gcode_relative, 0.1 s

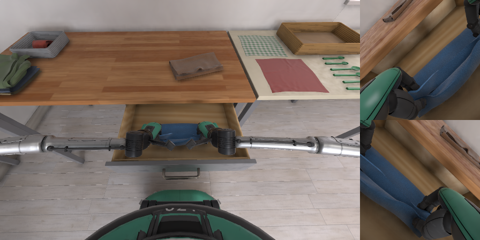R 397 -98 717, 0 3 -100, 98 18 1, 3, tips 18 41 123, 21 61 126, 5 59 126, -13 53 122, -27 53 109. L 394 98 715, 2 -2 -100, -99 15 -2, 2, tips 15 -42 123, 16 -59 126, 3 -58 125, -12 -51 121, -28 -53 109. Base. Head 0 49. Camera 137 0 1267, 55 0 -84, 0 -100 0

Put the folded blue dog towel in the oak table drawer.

T1 G91 G1 X-1.6 Y0.3 Z-2.8 A0.0 B0.0 C0.0 S0.0
T2 G91 G1 X-1.8 Y0.0 Z-2.0 A0.3 B0.2 C0.0 S0.0
